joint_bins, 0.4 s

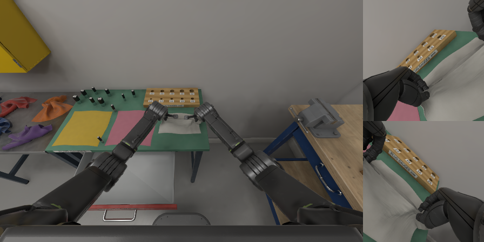R joints 37 10 -42 69 9 -62 38, 624 -86 872, 0 0 -100, 100 1 0, 0, tips 15 33 103, 19 45 105, 3 45 105, -11 40 103, -23 41 92. L joints 36 8 -36 67 6 -62 34, 630 91 871, 0 0 -100, -100 -1 0, 2, tips 13 -36 103, 18 -48 105, 4 -53 104, -11 -47 102, -23 -49 92. Torso joints 833. Base. Head 0 52. Camera 130 0 1496, 61 0 -79, 0 -100 0

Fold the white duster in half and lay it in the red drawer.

129 130 129 138 129 120 128 0 128 128 128 128 128 128 128 128 128 128 128 128 128 128 128 126 131 129 141 127 120 129 0 128 128 128 128 128 128 128 128 128 128 128 128 128 128 128 128 128 128 128 128 128
